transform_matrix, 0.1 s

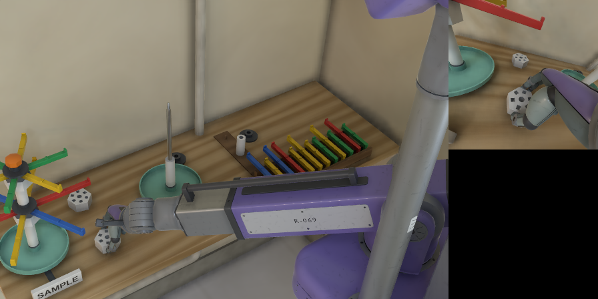R 582 403 26, 12 32 -94, 93 -36 0, 50, tips 15 14 122, 23 79 123, 6 79 123, -8 28 67, -17 30 58. Base. Camera -457 808 1297, 61 -44 -66, -56 -83 3
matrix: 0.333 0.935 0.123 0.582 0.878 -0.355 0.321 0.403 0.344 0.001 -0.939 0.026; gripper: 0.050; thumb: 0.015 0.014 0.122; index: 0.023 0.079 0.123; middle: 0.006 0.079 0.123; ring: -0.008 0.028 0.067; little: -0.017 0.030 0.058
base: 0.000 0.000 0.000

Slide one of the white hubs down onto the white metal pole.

matrix: 0.264 0.960 0.093 0.585 0.902 -0.280 0.329 0.393 0.342 -0.003 -0.940 0.068; gripper: 0.035; thumb: 0.016 0.035 0.118; index: 0.022 0.067 0.122; middle: 0.005 0.068 0.121; ring: -0.008 0.028 0.065; little: -0.016 0.031 0.058
